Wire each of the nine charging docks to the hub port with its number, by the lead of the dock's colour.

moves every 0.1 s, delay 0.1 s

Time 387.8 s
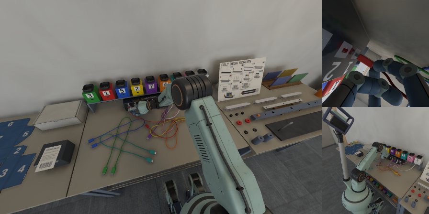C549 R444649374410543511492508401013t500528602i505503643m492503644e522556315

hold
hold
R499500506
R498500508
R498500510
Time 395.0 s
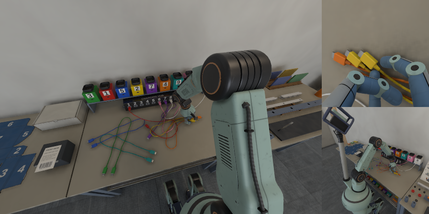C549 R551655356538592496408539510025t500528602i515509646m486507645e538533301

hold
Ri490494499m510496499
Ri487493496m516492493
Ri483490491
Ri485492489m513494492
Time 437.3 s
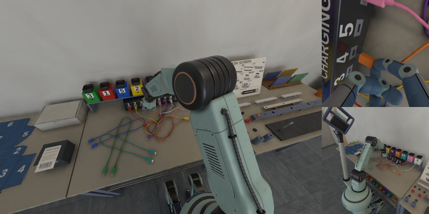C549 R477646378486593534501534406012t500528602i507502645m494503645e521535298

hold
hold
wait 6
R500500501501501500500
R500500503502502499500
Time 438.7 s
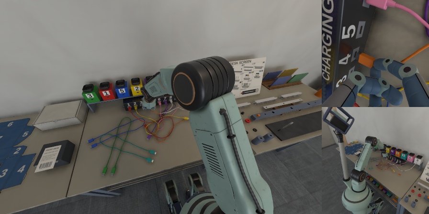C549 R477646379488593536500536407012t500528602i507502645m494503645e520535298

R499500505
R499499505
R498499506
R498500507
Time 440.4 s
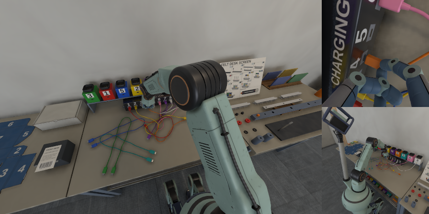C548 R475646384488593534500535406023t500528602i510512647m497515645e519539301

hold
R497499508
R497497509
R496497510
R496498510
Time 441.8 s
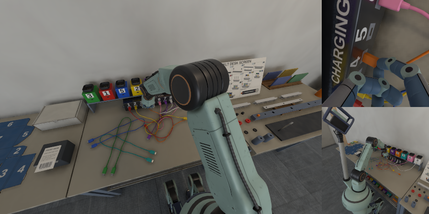C549 R475646383488593535500536407016t500528602i510505647m496508644e519538300

hold
Ri506503500m492504501
Ri510506499m489506499
Ri511506499
Ri506503501m488505501
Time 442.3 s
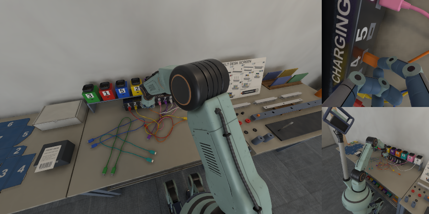C549 R475645383488593536500536407021t500528602i513507646m492510644e519538300

Ri499500501m495500502
Ri496498501m499497503
Rm502496502
hold
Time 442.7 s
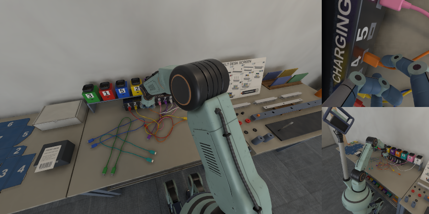C549 R475645383487592536500536407030t500528602i517510647m483512646e519538300

Rm502498500
hold
hold
R499486487500502500500
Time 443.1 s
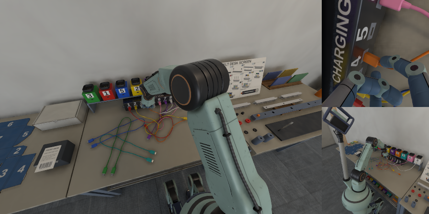C549 R475645383487592536500536407026t500528602i515508647m485509647e519538300

R496474473500507500500
R491479464500517499500
R486492461500528499500
R483499462500535498500
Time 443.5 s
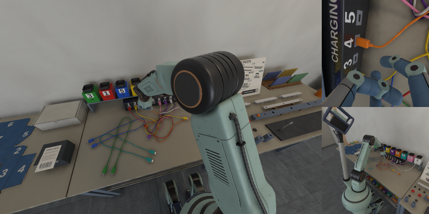C549 R472638371494592538483536408026t500528602i515508647m485509647e519531292

R484500464500539498500
R485500466500541499500
R485502467499541499500
R485502469499541498500
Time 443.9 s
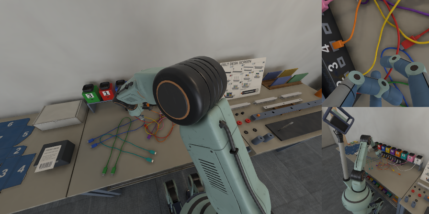C549 R466638355518592534436537432026t500528602i515508647m485509647e511531287

R486502470499542498500
R487501471498542499500
R488501472498542499500
R488502472498542499500
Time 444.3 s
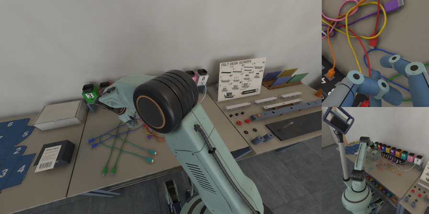C549 R461638342536592515409538481026t500528602i515508647m485509647e501538287

R487502472498542500500
R488501472498542500500
R488501473498542500500
R488502472498542500500
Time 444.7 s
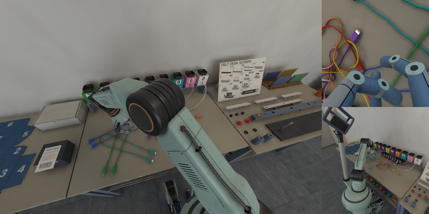C549 R455639329538592489416539537026t500528602i515508647m485509647e496544289

R488502471499541501500
R488502470499541501500
R487502469498541502500
R487503467498541502500
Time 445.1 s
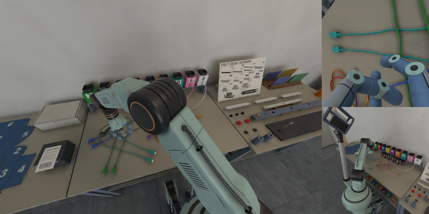C549 R449639315524592468452540578026t500528602i515508647m485509647e497544290

R486503464499540502500
R484505461499536502500
R484508459499531502500
R486512465500520501500
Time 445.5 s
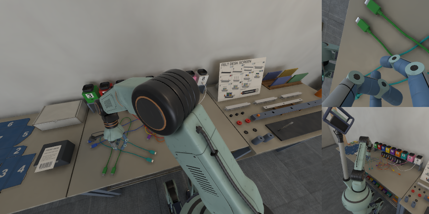C549 R442641299501591459500541591026t500528602i515508647m485509647e501537286

R489516473
R494512485
R498505495
hold
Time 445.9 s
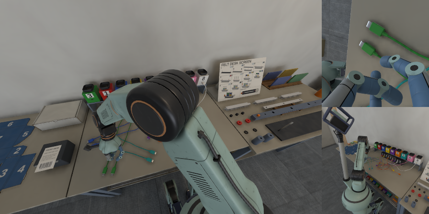C549 R438647289496592460511540591026t500528602i515508647m485509647e500535282

hold
R499509492
R499518484499500500500
R499519485
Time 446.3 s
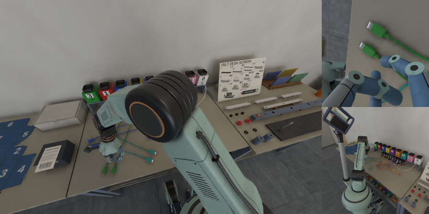C549 R437649287496591460511541591026t500528602i515508647m485509647e499535282

R499514493
R500510498
R500508499
hold
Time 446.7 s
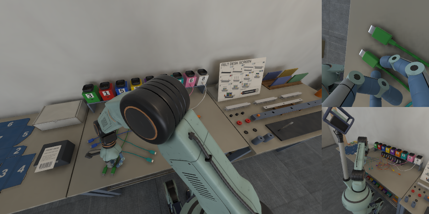C549 R437655284496591459511541590026t500528602i515508647m485509646e496538282

Ri500501500
R500502500i500503500m498501501
Ri501504501m498501502
Ri491498500m508496500
Ri481491491m518490492
hold
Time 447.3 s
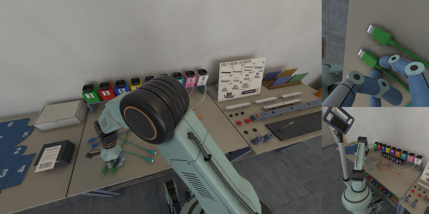C549 R437655284495591459511541591023t500528602i513507646m487507646e496538282

Ri487494492
Ri489498494m511499495
Rm510501495
Rm510501496
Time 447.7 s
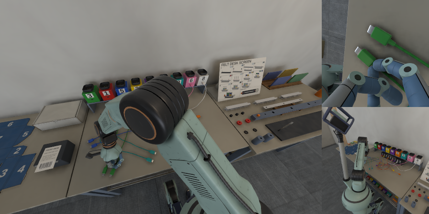C549 R437656284495591459511541590011t500528602i506501643m493500644e496538283

hold
hold
hold
R503486504500497500500
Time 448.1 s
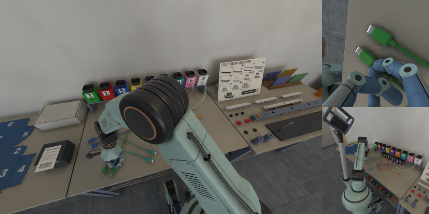C549 R437656284495591459511541590012t500528602i506502644m493501644e496538283

R508472510500491500500
R514469519501478501500
R518472525500466501500
R518477527500460500500
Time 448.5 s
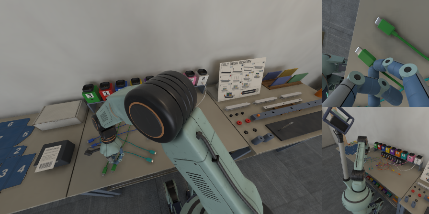C549 R442645290504592460489540591012t500528602i506502644m493501644e500535282

R517482527501458499500
R516485527501456500500
R515486526500455500500
R514487526500454500500
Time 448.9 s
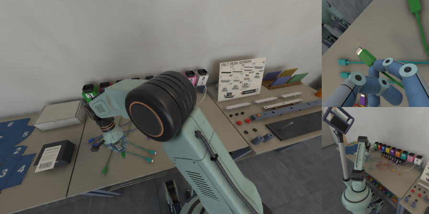C549 R449638300523592468443539572012t500528602i506502644m493501644e499536283

R512488525501454500500
R511488525501454500500
R510488526500454500500
R510490526500454501500
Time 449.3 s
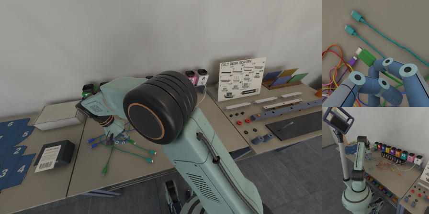C549 R455632312537592490410538520012t500528602i506502644m493501644e499534281

R510491526500454501500
R510492526500455500500
R509494527500455500500
R509497529500455500500
